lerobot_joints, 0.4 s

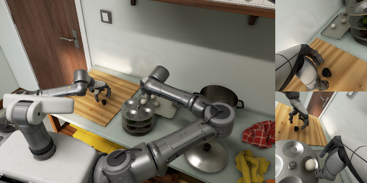R joints 82 73 -74 120 79 -52 33, 635 -184 988, 0 0 -100, 78 63 0, 24, tips 14 22 134, 17 77 136, 7 47 75, -11 44 66. L joints 57 46 -52 114 50 -74 42, 658 95 887, 0 0 -100, -85 52 0, 57, tips 12 -13 134, 26 -87 136, 7 -86 135, -11 -43 71. Torso joints 628. Base. Camera -237 -385 1768, 74 21 -64, 27 -96 -1
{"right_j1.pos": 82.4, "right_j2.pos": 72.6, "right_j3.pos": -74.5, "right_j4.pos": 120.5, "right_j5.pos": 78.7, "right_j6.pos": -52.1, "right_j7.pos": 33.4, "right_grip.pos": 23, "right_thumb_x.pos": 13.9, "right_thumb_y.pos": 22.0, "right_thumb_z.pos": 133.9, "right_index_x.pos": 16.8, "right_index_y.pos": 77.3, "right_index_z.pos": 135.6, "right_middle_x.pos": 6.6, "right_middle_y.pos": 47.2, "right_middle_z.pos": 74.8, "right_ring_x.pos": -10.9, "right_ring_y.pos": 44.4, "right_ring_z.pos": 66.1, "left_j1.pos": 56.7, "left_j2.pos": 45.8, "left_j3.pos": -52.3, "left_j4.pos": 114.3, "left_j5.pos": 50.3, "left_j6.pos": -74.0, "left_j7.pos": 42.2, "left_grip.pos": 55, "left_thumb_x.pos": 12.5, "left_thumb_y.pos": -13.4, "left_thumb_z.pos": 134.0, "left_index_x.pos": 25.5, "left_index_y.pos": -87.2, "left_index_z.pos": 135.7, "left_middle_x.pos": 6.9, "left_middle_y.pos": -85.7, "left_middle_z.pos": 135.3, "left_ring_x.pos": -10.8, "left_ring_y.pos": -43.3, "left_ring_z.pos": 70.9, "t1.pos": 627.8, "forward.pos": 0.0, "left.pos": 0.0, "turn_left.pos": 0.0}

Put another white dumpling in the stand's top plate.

{"right_j1.pos": 79.2, "right_j2.pos": 67.3, "right_j3.pos": -75.4, "right_j4.pos": 103.0, "right_j5.pos": 89.9, "right_j6.pos": -47.2, "right_j7.pos": 8.3, "right_grip.pos": 29, "right_thumb_x.pos": 13.5, "right_thumb_y.pos": 18.4, "right_thumb_z.pos": 133.8, "right_index_x.pos": 16.3, "right_index_y.pos": 82.5, "right_index_z.pos": 135.6, "right_middle_x.pos": 6.6, "right_middle_y.pos": 47.2, "right_middle_z.pos": 79.5, "right_ring_x.pos": -10.8, "right_ring_y.pos": 43.5, "right_ring_z.pos": 70.8, "left_j1.pos": 56.7, "left_j2.pos": 45.8, "left_j3.pos": -52.2, "left_j4.pos": 114.4, "left_j5.pos": 50.3, "left_j6.pos": -74.0, "left_j7.pos": 42.2, "left_grip.pos": 44, "left_thumb_x.pos": 13.2, "left_thumb_y.pos": -20.3, "left_thumb_z.pos": 134.1, "left_index_x.pos": 25.6, "left_index_y.pos": -80.8, "left_index_z.pos": 135.7, "left_middle_x.pos": 6.9, "left_middle_y.pos": -82.2, "left_middle_z.pos": 135.4, "left_ring_x.pos": -10.8, "left_ring_y.pos": -43.1, "left_ring_z.pos": 70.3, "t1.pos": 627.6, "forward.pos": 0.0, "left.pos": 0.0, "turn_left.pos": 0.0}
